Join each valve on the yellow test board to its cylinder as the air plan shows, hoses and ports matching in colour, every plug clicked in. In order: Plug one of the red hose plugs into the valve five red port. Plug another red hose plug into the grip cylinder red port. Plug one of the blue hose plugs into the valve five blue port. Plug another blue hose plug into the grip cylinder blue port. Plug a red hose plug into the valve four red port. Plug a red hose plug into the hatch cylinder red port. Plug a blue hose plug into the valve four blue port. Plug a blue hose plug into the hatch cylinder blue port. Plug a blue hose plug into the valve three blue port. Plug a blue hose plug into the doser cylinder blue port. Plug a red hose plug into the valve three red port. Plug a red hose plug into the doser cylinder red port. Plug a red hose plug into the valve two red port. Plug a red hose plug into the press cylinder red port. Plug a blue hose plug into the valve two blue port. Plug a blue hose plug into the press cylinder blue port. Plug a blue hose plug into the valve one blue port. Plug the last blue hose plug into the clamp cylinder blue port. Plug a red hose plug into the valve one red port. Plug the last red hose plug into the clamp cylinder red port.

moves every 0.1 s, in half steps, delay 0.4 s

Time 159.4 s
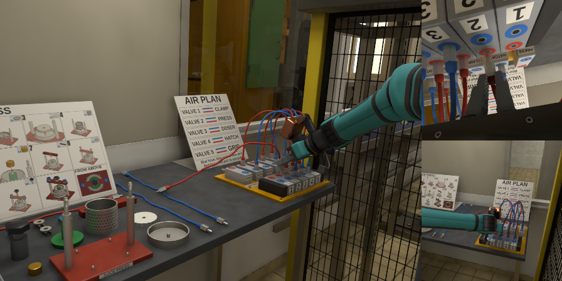C513 R559582522445560558428501431011

hold
hold
hold
R503506497501500501500
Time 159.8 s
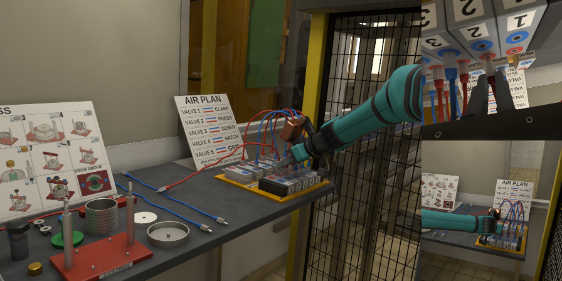C513 R559584522445560558428501431011

R503512497504500504500
R503518497
R501520499
R499522499501500499500
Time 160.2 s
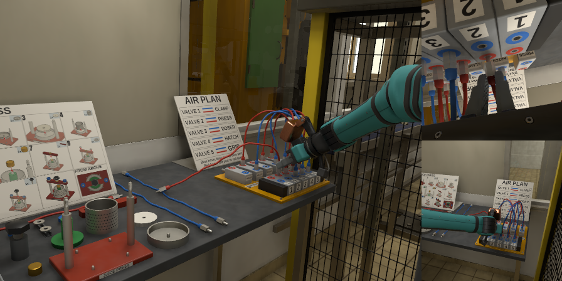C513 R559584522444560558428501430011

R499526499
hold
hold
R500504500
